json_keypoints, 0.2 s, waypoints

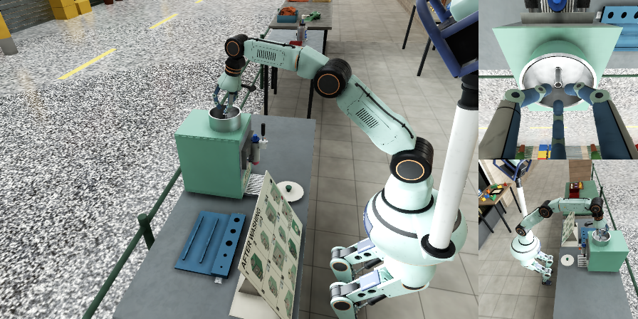R 646 -150 1144, 26 1 -97, 49 86 13, 25, tips 0 -20 147, 17 10 147, -18 10 147. Base. Camera 302 924 1714, 21 -78 -59, -97 -24 -4
{"arm": {"points": [615.5, -151.1, 1260.2, 635.6, -169.7, 1141.2, 657.3, -131.2, 1147.2], "thumb": [0.0, -20.4, 146.8], "index": [17.4, 10.0, 146.5], "middle": [-17.6, 10.2, 146.6]}, "base": [0.0, 0.0, 0.000]}

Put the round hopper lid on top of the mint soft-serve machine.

{"arm": {"points": [598.6, -160.4, 1285.5, 610.7, -180.9, 1164.1, 641.9, -130.7, 1173.5], "thumb": [0.0, -28.2, 146.7], "index": [23.8, 13.4, 146.5], "middle": [-23.7, 13.8, 146.7]}}
